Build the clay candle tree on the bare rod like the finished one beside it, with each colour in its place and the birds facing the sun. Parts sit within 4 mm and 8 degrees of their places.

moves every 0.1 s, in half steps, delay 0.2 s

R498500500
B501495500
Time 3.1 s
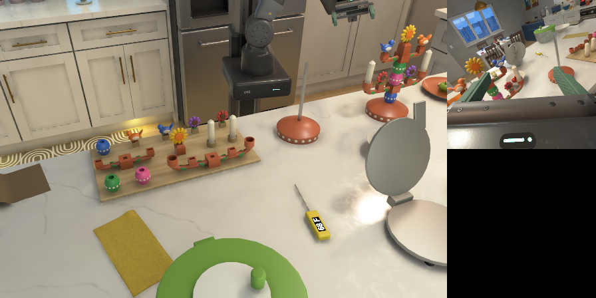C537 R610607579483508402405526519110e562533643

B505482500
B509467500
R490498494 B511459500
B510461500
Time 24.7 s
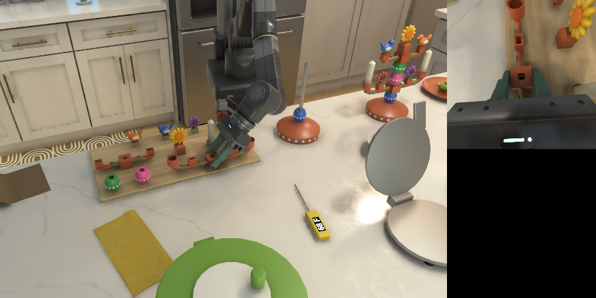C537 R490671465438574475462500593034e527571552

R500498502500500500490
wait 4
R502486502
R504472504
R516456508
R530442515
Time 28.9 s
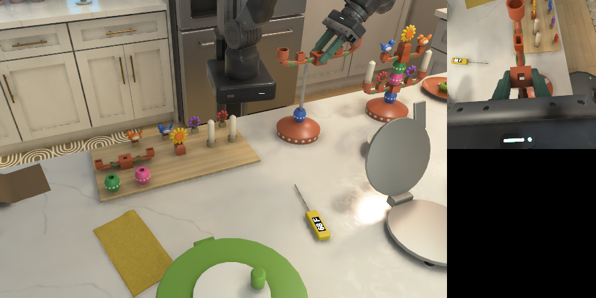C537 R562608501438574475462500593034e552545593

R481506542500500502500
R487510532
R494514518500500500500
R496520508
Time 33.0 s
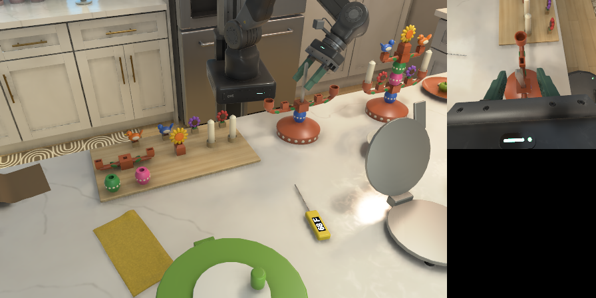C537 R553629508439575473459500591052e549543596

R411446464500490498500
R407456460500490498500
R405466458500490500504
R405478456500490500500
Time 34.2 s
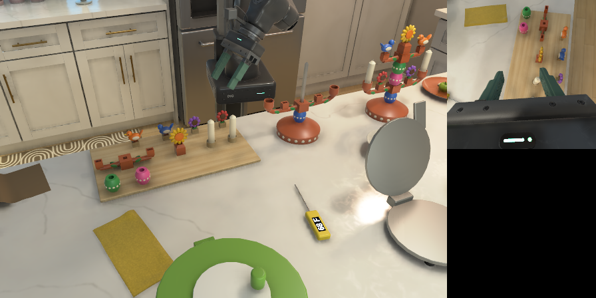C537 R493619478450578462439500579062e524542587

R421554454500492500503
R425558454500490498500
R429562454500490498500
R431566456500492500500
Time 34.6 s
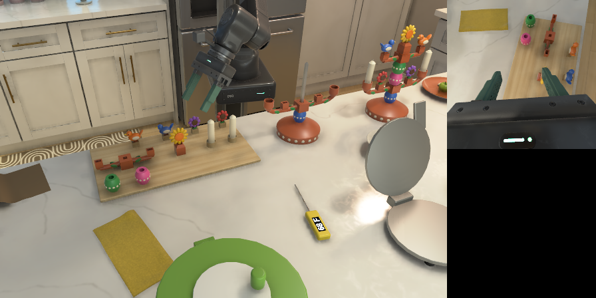C537 R476631468453579459434500575070e517549575

R433568456500494500500
R433568454
R433566454
R433562454
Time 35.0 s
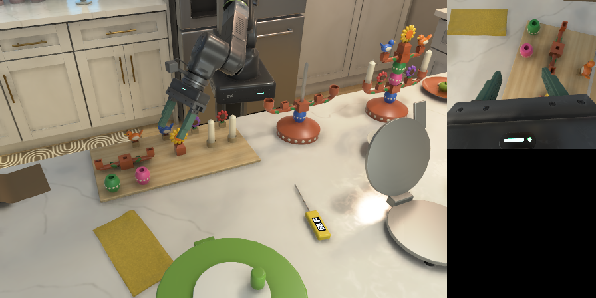C537 R461646457456579458431500572070e509560562

R433556456
R443538463
R459520473
R480504488
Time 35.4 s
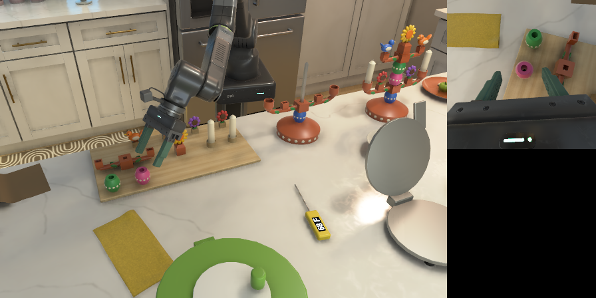C537 R446659447456579458431500572070e501574551

hold
hold
hold
hold
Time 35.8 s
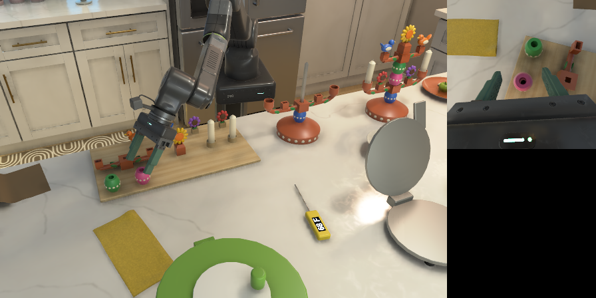C537 R444659445456579457431500572070e500577549

hold
hold
R504498502
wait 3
R504520506500500500488
R504544506
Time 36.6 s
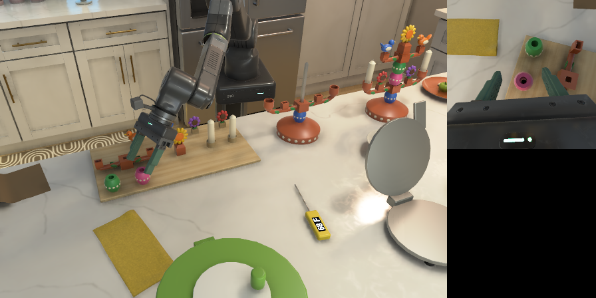C537 R444660445456579457431500572070e500577549

R502552504
R500542502
R502524504
hold
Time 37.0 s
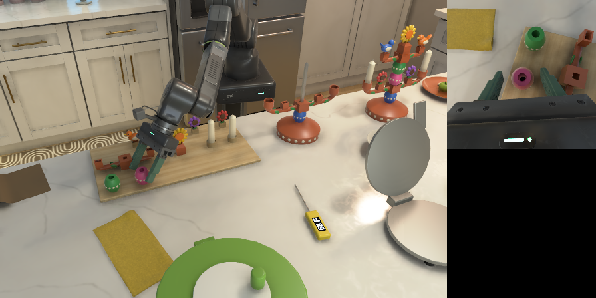C537 R444670446456579458431500572058e499581547

R502496502
R502498502500500500460
R502498502500500500460
R502498502498500500460
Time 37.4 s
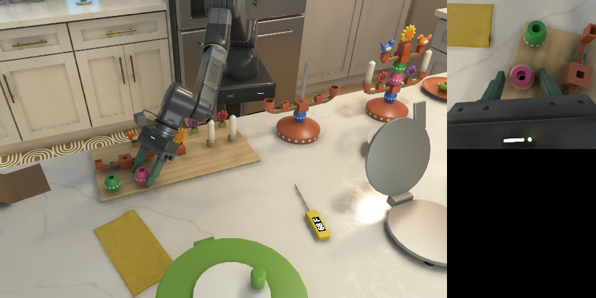C537 R444671446456579458431500572041e499581546

hold
hold
hold
R502486504
R506472506
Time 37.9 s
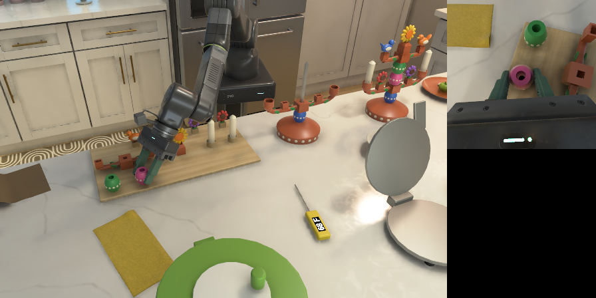C537 R444671446456579457431500572041e499581547

R522458517
R541452529
R559444539
R571438548
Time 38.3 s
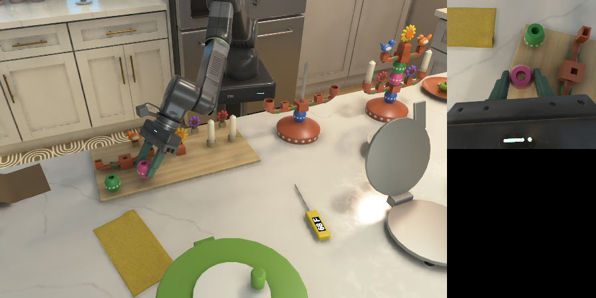C537 R448664449456579457431501572041e502574551

R577436552502498500500
R579438552502496500500
R579442550500494500500
R579444550500492500500
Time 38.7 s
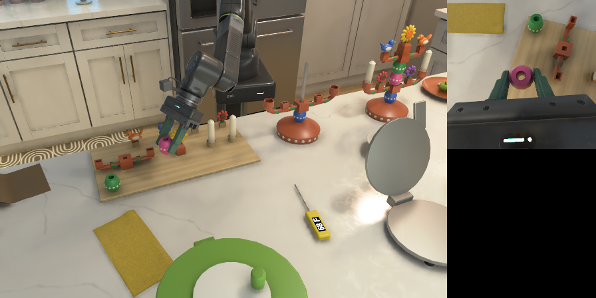C537 R464650459456579456430500571041e510560562

R581444552500488500500
R583444552500488498500
R583446552500488498500
R583448550502488500500
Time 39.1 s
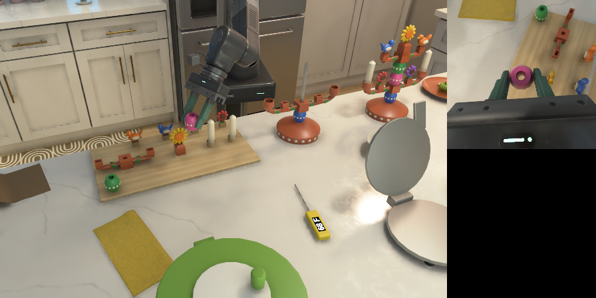C537 R482638470460578453424501565041e518548577

R585450550500486500500
R585450552500486500500
R585452554500486500500
R585454552500486500500
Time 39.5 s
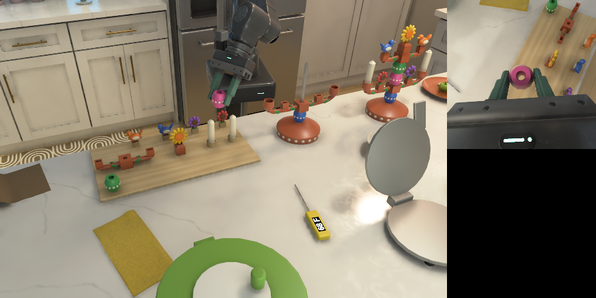C537 R500628481464578449418500557041e523539592

R587456552500486498500
R587458552500486498500
R587460554500488500500
R589462554500488500500
